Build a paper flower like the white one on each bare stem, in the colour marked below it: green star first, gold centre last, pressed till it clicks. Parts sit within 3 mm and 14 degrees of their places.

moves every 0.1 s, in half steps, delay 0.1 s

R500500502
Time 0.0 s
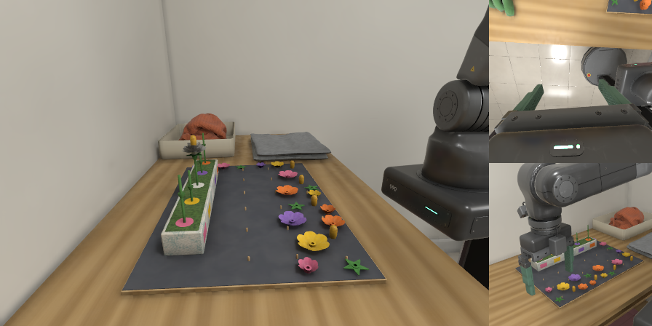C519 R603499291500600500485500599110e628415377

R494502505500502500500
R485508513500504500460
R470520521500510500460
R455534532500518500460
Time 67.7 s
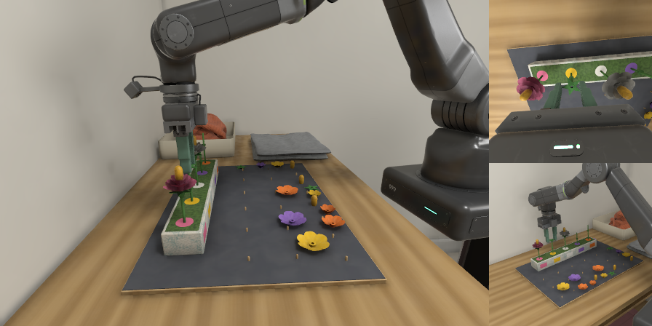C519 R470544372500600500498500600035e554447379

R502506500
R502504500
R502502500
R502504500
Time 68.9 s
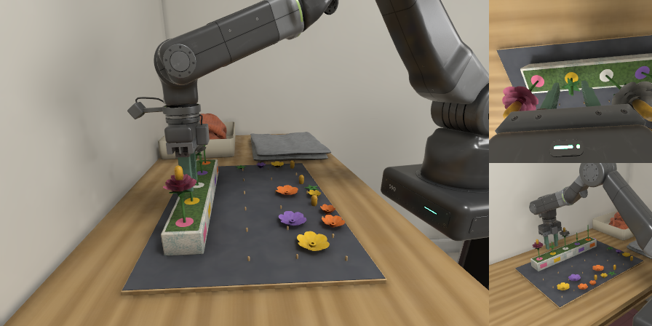C519 R470553372500600500498500600043e552451378

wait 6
R502486500
R504474500
R521466494500496500500
R539466485500490500500
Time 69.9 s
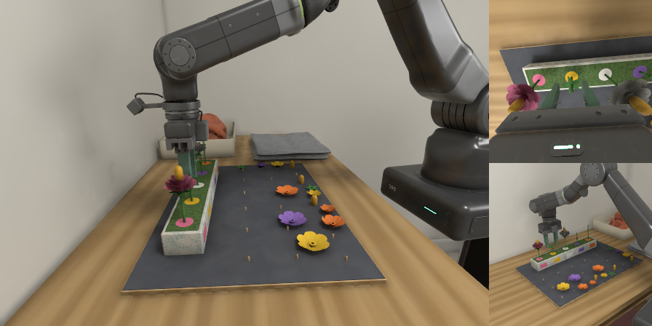C519 R470551372500600500498500600043e553449378

R563476473500486500500
R583490467500484500521
R591504464500482500500
R591512464500482500500
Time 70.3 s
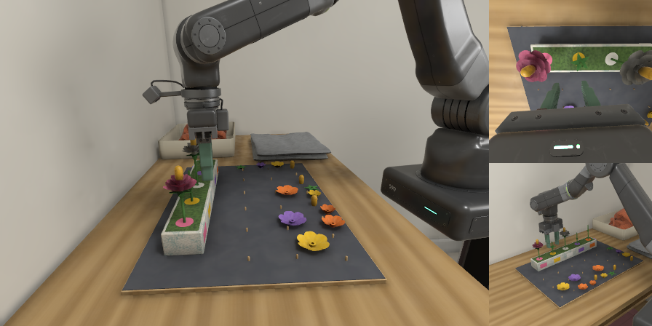C519 R483546367500600500488500599043e563440377

R591518464500482500500
R591522464498480500500
R589526464498480498500
R587530465500482498500
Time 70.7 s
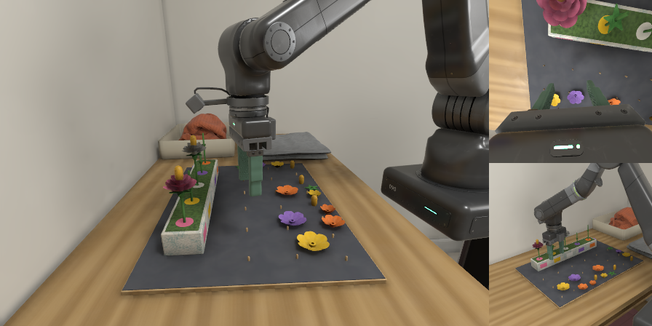C519 R503550358499600500474500596064e574433374

R583538465500482500500
R581544467500482500500
R569546474500482500500
R552544480500486500500
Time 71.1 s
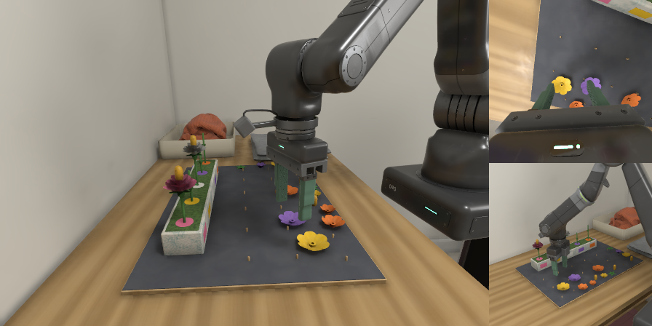C519 R521558350500600500460500592064e580431368

R529534490498492500500
R510522499
R502510502
hold
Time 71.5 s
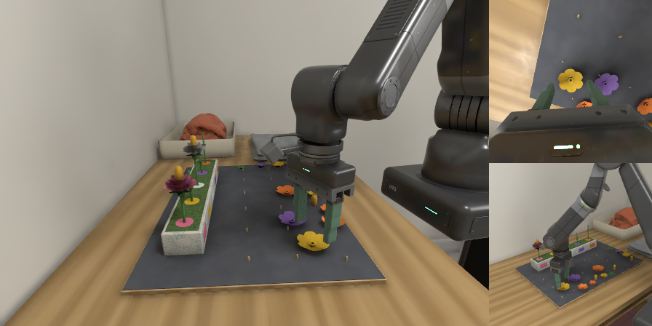C519 R528566348500600500454500589064e580432364

hold
hold
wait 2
R502512502
R502526502
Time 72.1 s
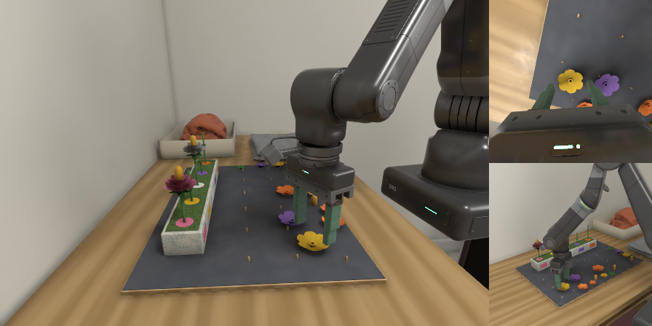C519 R528567348500600500454500589064e580433364

R502530502
R500522500
R502512500
hold
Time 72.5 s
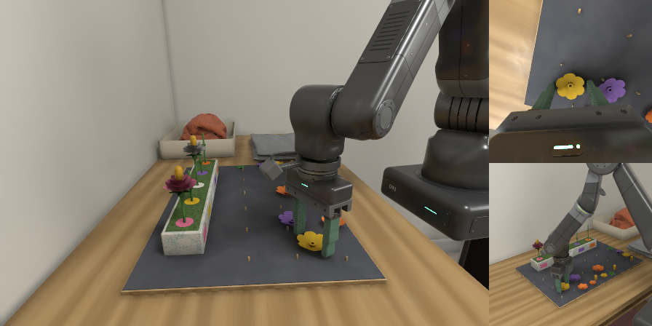C519 R528573348500600500454500589064e576436362

R502498502
R500498502500500500497
hold
hold
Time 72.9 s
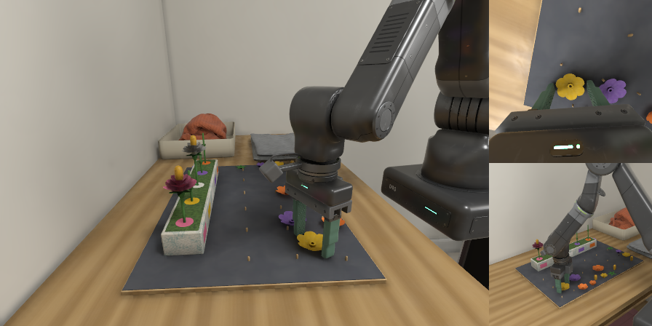C519 R528573348500600500454500589064e576436362

R502498502500500500496
hold
R502498500
R502498500500500500497
hold
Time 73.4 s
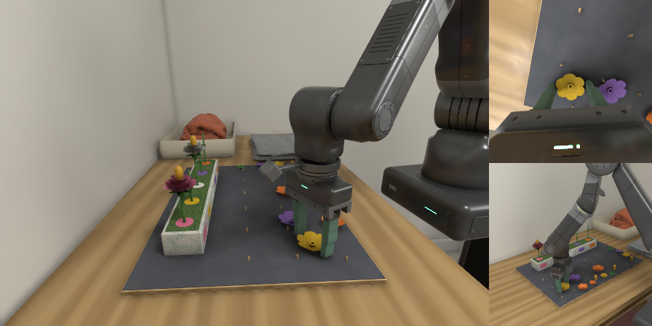C519 R528573348500600500454500589057e576436362

R502498502500500500497
hold
R502496502
R502486502
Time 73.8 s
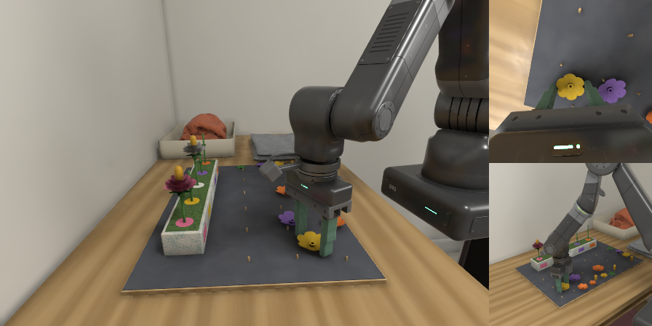C519 R528573348500600500454500589055e576436362

R500474502
R487456507
R471444516500498500500
R448440524
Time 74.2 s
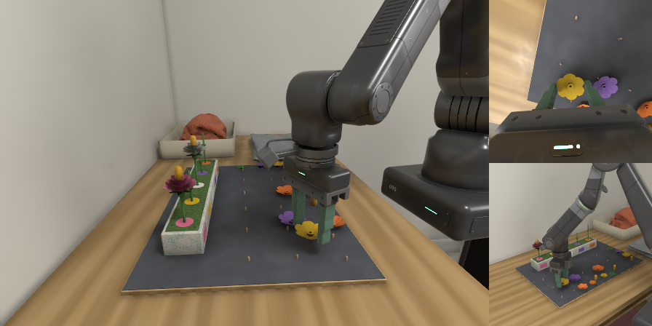C519 R526566349500600500454500589054e578434364

R433442530500498500500
R425446536500498500500
R421452535500496500500
R418458537
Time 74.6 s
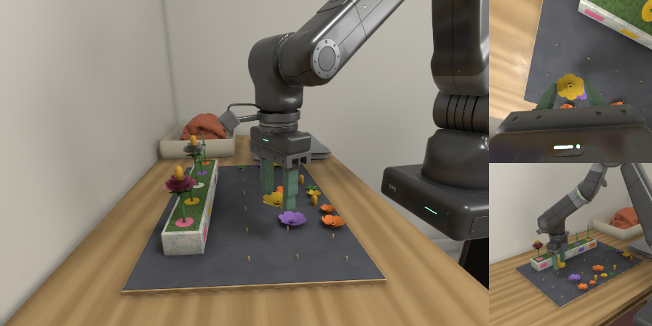C519 R510554355500600500452500588054e577432371

R418460537
R417462537500498502500
R416466537500496502500
R414470539
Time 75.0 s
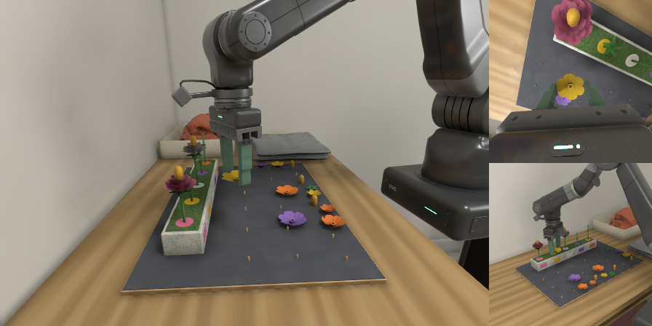C519 R492545363500600500450501587054e570435376

R416474539502498500500
R425482534
R437490529500498502500
R460500519
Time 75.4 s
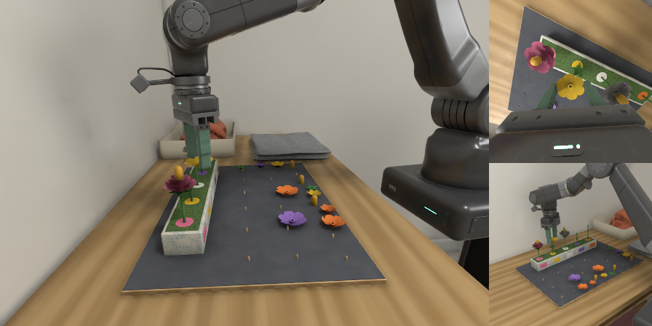C519 R474541371501600500449500586054e559443379

R481508510
R494510501
R500508500
R502504500
